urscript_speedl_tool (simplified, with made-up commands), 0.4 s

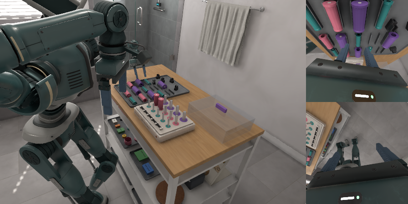R -89 284 463, 0 100 0, -18 0 -98, 110. L -54 565 1220, 25 90 -37, 94 -14 30, 46. Base. Camera 662, 2 53 85, 100 -5 0

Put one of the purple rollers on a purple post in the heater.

right: speedl(in_tool([0.000, 0.000, 0.000, 0.00, 0.00, 0.00]), a=5)
right: rq_move(0)
left: speedl(in_tool([0.135, -0.012, -0.014, 0.01, -0.58, -0.46]), a=5)
left: rq_move(148)
set_base([0.000, 0.000, 0.000])
